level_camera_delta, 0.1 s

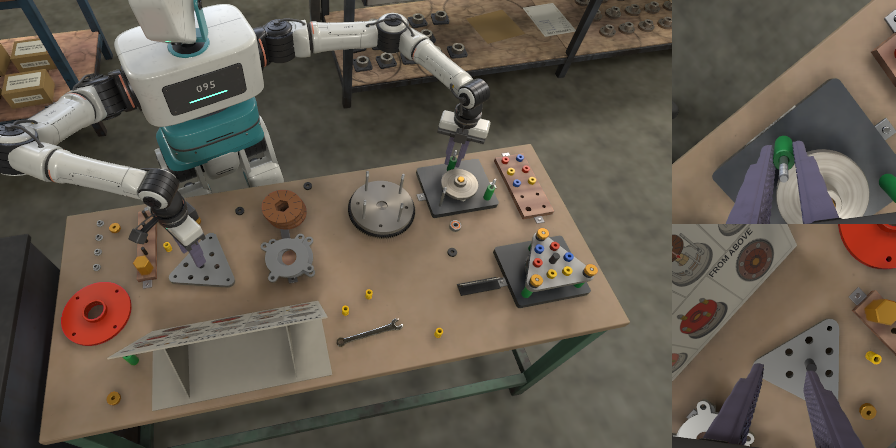R -339 994 553, 0 100 0, -73 0 68, 44. L 349 1096 927, 0 100 0, 94 0 -33, 21. Base. Camera 1157, 0 84 54, 100 0 0

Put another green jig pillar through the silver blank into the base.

R500500500 L500501500500500500515
